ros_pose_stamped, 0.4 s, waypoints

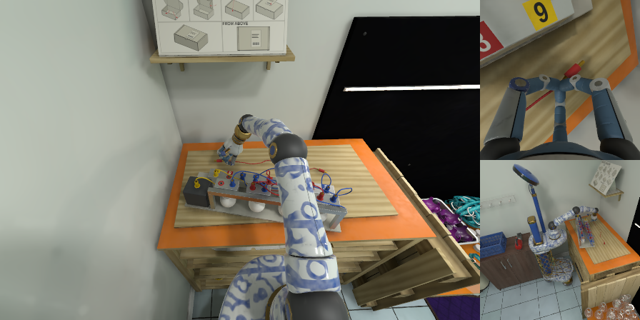R 686 185 912, 6 42 -91, 92 34 22, 0, tips 0 -7 135, 5 3 134, -7 4 135. Base. Head -3 46. Camera 21 147 1597, 70 -4 -72, -5 -100 0
pose: {position: {x: 0.6860, y: 0.1851, z: 0.9123}, orientation: {x: -0.542, y: -0.812, z: -0.196, w: 0.091}}
gripper: {position: 0.0000}
thumb: {thumb_x: 0.0000, thumb_y: -0.0072, thumb_z: 0.1348}
index: {index_x: 0.0050, index_y: 0.0034, index_z: 0.1338}
middle: {middle_x: -0.0070, middle_y: 0.0044, middle_z: 0.1346}
base: {forward: 0.0000, left: 0.0000, turn_left: 0.000}
head: {pan: -0.052, tilt: 0.800}

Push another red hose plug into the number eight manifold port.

pose: {position: {x: 0.6857, y: 0.1852, z: 0.9146}, orientation: {x: -0.544, y: -0.811, z: -0.195, w: 0.089}}
gripper: {position: 0.0001}
thumb: {thumb_x: 0.0000, thumb_y: 0.0005, thumb_z: 0.1296}
index: {index_x: -0.0011, index_y: -0.0008, index_z: 0.1288}
middle: {middle_x: 0.0000, middle_y: -0.0006, middle_z: 0.1296}
base: {forward: 0.0000, left: 0.0001, turn_left: 0.000}
head: {pan: -0.052, tilt: 0.801}
